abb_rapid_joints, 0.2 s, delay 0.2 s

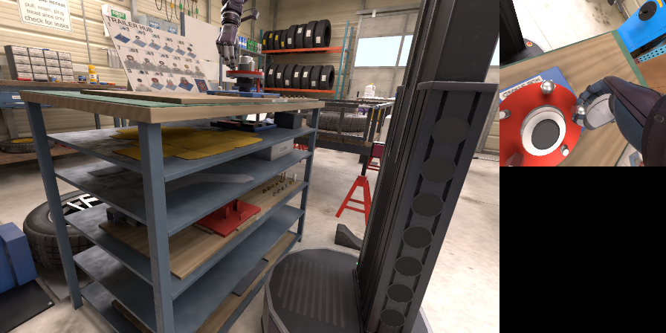R joints 80 30 -120 83 97 -43 -45, 467 -115 982, 2 -38 -93, -6 92 -38, 16, tips 13 25 104, 20 54 105, 5 54 105, -9 35 48, -18 34 43. Torso joints 893. Base. Camera 131 707 891, 28 -91 -30, -95 -31 5
MoveAbsJ [79.6,30.2,-119.9,82.8,96.9,-43.3,-45.2], vmax, fine, tool0;
g_MoveTo 16.0;
Set_thumb [13.4,25.4,104.2];
Set_index [19.6,53.5,105.0];
Set_middle [5.1,54.4,105.0];
Set_ring [-8.6,34.7,48.1];
Set_little [-18.0,34.1,43.4];
Set_torso [892.7];
Set_base [0.0,0.0,0.0];

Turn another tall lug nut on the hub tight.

MoveAbsJ [80.2,32.9,-121.2,89.8,70.1,-40.9,33.8], vmax, fine, tool0;
g_MoveTo 1.2;
Set_thumb [12.4,34.4,101.2];
Set_index [19.6,51.4,104.0];
Set_middle [5.2,48.4,103.2];
Set_ring [-8.6,35.9,46.9];
Set_little [-17.7,34.1,43.2];
